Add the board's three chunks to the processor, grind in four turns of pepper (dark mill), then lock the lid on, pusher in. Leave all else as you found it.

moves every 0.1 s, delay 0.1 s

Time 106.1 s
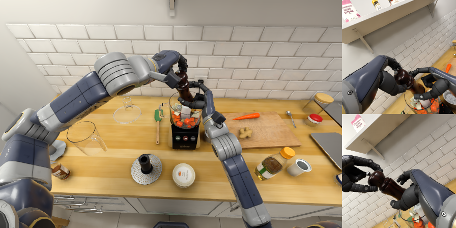C546 R518582355422507562556466575057t515512624i523584626m507583625r490540566l479539560e572635248 L512564353540581542463556426041t516484625i524427625m507428625r490457556l478458551e413576306 E502546

hold
Rt500504500i500496500m500495500
Rt500512500i500489500m500488500
Ri500489500m500488500
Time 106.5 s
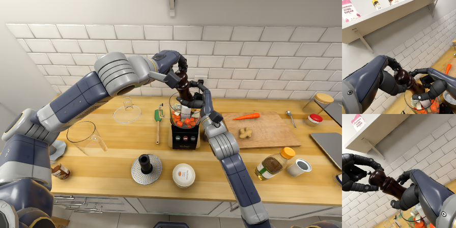C546 R518582356422507562556466575056t515512624i523582626m507582625r490540566l479539560e571635248 L512564353540581542463556426041t516484625i524427625m507428625r490457556l478458551e413576306 E502546

Rt500511500i500487500m500488500
Rt500499500i500497500m500501500
Rt501507498i500496498m500497498r500500499l500501499
Rt501516496i499493498m499494497r500500497l500500498
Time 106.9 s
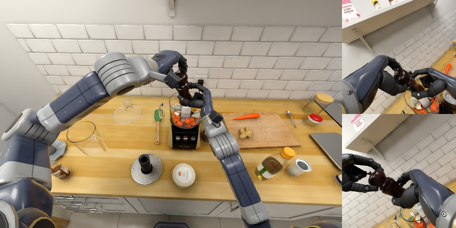C546 R518582356422507562557466575038t515519625i524572626m507572626r490540566l479539560e571635249 L512564353540582542463556426041t516484625i524427625m507428625r490457556l478458551e413576306 E502546

Rt501522494i499490497m499490496l501500497
Rt501521495i499489498r500500497l501500497
Ri499488497m500489497r500500497
Rr500500497l500500498
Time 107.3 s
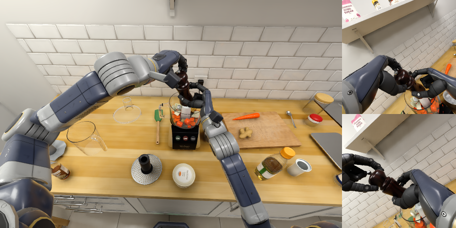C546 R518582356422507562557466575036t515521624i524572625m506572625r490540562l479539556e571635249 L512564353540581542463556426041t516484625i524427625m507428625r490457556l478458551e413576306 E502546

Rr500500497l500500498
hold
Ri499489498r500501497l500501498
hold
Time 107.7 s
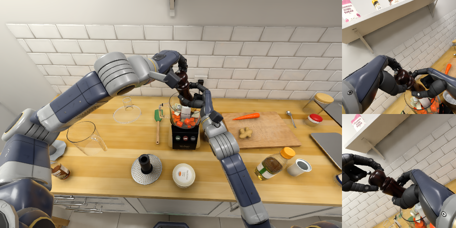C546 R518582356422507562557466575036t515521624i524572625m507572625r490540559l479539554e571635249 L512564353540581542463556426041t516484625i524427625m507428625r490457556l478458551e413576306 E502546

hold
Rr500501499l500501499
hold
hold
Rt501521495r499501499l500501499
